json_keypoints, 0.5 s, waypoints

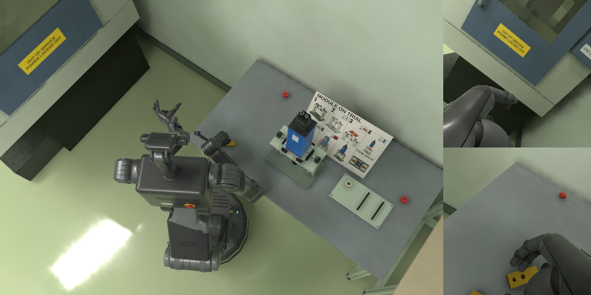R 330 -112 62, 7 19 -98, 83 -56 -5, 38, tips 15 20 124, 24 74 125, 7 74 125, -10 40 66, -21 39 59. L 436 133 283, 97 -4 -25, -4 -100 -2, 96, tips 15 12 123, 23 -106 124, 6 -107 125, -10 -40 66, -22 -39 59. Base. Camera -473 -409 2026, 36 13 -92, 9 -99 -10
{"right": {"points": [321.3, -134.3, 179.8, 305.5, -95.5, 63.6, 353.7, -128.3, 60.7], "thumb": [14.9, 20.3, 124.1], "index": [24.0, 73.6, 125.1], "middle": [6.8, 73.7, 125.1], "ring": [-9.8, 40.4, 65.9], "little": [-21.3, 39.4, 59.4]}, "left": {"points": [319.4, 137.8, 312.8, 433.1, 75.3, 282.3, 438.0, 191.2, 284.1], "thumb": [15.2, 12.2, 123.0], "index": [23.5, -105.6, 124.3], "middle": [5.9, -106.5, 125.4], "ring": [-9.7, -40.5, 65.7], "little": [-21.5, -39.4, 59.4]}, "base": [0.0, 0.0, 0.000]}

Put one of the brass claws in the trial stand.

{"right": {"points": [296.2, -93.2, 163.7, 275.8, -72.0, 43.7, 325.1, -103.4, 44.0], "thumb": [15.0, 20.1, 124.2], "ring": [-9.9, 40.4, 65.7], "little": [-20.9, 39.5, 59.7]}, "left": {"points": [318.7, 138.7, 312.9, 432.5, 76.3, 282.6, 437.4, 192.1, 284.3], "thumb": [15.3, 12.4, 123.0], "index": [23.5, -105.8, 124.4], "middle": [5.9, -106.7, 125.3], "ring": [-9.7, -40.4, 65.8], "little": [-21.4, -39.4, 59.5]}, "base": [0.1, 0.1, 0.000]}
